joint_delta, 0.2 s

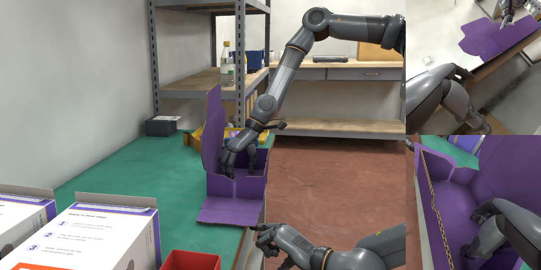R joints 100 35 -136 89 -9 -6 133, 577 6 779, 1 0 -100, 72 69 1, 60, tips 17 8 123, 27 84 124, 6 85 125, -16 85 121. L joints -14 66 -43 101 57 41 -10, 458 321 712, 70 -31 -64, -58 26 -77, 71, tips 17 13 122, 29 -105 124, 6 -43 74, -13 -40 67. Torso joints 609. Base. Camera 365 1070 1199, 29 -92 -27, -96 -29 -3

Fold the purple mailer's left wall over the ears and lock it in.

R492495499492502504500503t500500501i500500500m500505501r500500500 L517549496521481490550499t500500500i499500500m500500500r500500499 B500500500
